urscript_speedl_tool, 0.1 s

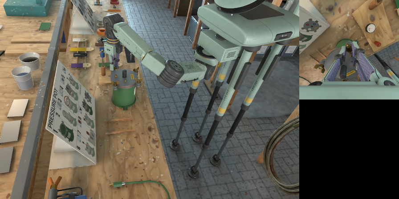R -126 692 995, 0 100 0, 43 0 90, 15. Base. Camera 879, 7 67 73, 100 -10 0

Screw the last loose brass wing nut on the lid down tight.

speedl(in_tool([0.000, 0.000, 0.000, 0.00, 0.00, 2.05]), a=5)
rq_move(231)
set_base([0.000, 0.000, 0.00])
